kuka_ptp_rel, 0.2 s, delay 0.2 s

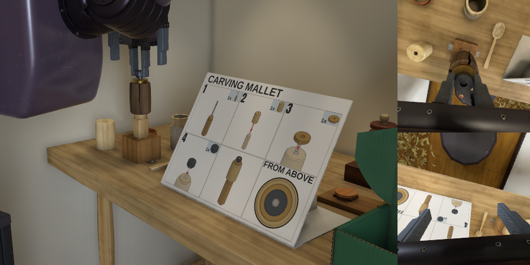R joints 160 26 -119 135 -47 47 -159, 300 -71 331, 0 0 -100, 0 100 0, 110. L joints 118 19 -121 80 -73 30 140, 559 120 247, 0 -1 -100, -15 -99 1, 29. Torso joints 753. Base. Camera -545 -710 470, 83 48 -27, 51 -86 1

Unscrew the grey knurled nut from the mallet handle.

L: PTP_REL {A1 -0.01, A2 -0.03, A3 -0.01, A4 -0.06, A5 0.00, A6 0.02, A7 -0.03}
L: GRIP(44.4)
